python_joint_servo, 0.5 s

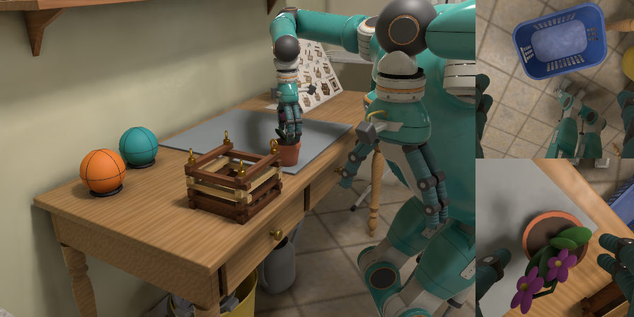R joints 100 80 -74 140 91 -82 -14, 344 -197 109, -1 0 -100, -14 99 0, 91, tips 0 -55 146, 12 53 147, -12 53 147. L joints 121 128 -86 131 -71 92 -27, 310 424 219, 0 0 -100, 56 -83 1, 126, tips 0 75 145, 12 -74 147, -12 -74 147. Torso joints 399. Base. Camera 551 946 514, -5 -92 -39, -100 7 -5
right.servo_j([1.742, 1.399, -1.285, 2.450, 1.593, -1.427, -0.250])
right.gripper.move(0.091)
right.move_thumb(0.000, -0.055, 0.146)
right.move_index(0.012, 0.053, 0.147)
right.move_middle(-0.012, 0.053, 0.147)
left.servo_j([2.104, 2.228, -1.507, 2.283, -1.241, 1.598, -0.469])
left.gripper.move(0.126)
left.move_thumb(0.000, 0.075, 0.145)
left.move_index(0.012, -0.074, 0.147)
left.move_middle(-0.012, -0.074, 0.147)
torso.move(0.399)
base.move(0.000, 0.000, 0.000)

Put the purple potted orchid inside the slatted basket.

right.servo_j([1.675, 1.370, -1.322, 2.444, 1.491, -1.394, -0.236])
right.gripper.move(0.080)
right.move_thumb(0.000, -0.048, 0.146)
right.move_index(0.012, 0.049, 0.147)
right.move_middle(-0.012, 0.049, 0.147)
